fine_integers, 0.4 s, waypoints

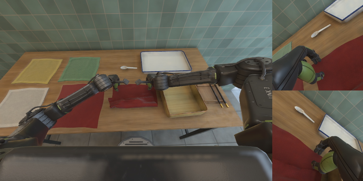R 479 -85 30, 5 6 -100, 100 3 5, 26, tips 16 28 124, 24 68 125, 6 69 125, -10 40 65, -21 39 59. L 474 124 28, 3 -7 -100, -100 -3 -3, 31, tips 15 -24 124, 23 -70 125, 6 -69 125, -10 -40 66, -21 -39 59. Base. Head 0 57. Camera 93 0 577, 54 0 -84, 0 -100 0
47871,-8470,3011,-21803,-22508,-1127,2606,1556,2779,12382,2358,6845,12519,646,6926,12466,-983,4005,6522,-2143,3927,5895,47391,12444,2828,22322,-21694,1131,3057,1478,-2386,12430,2326,-6955,12524,649,-6931,12495,-1003,-3971,6643,-2111,-3929,5939,0,0,0,-17,9987

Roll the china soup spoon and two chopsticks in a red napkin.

47774,-8488,2014,-21696,-22603,-1100,2842,1459,2502,12380,2358,6829,12518,646,6904,12565,-985,4005,6529,-2119,3931,5920,47777,12452,1773,22330,-21693,1129,3049,1497,-2364,12422,2386,-6888,12547,652,-6925,12498,-993,-3975,6572,-2154,-3937,5873,2,-1,1,-23,9986
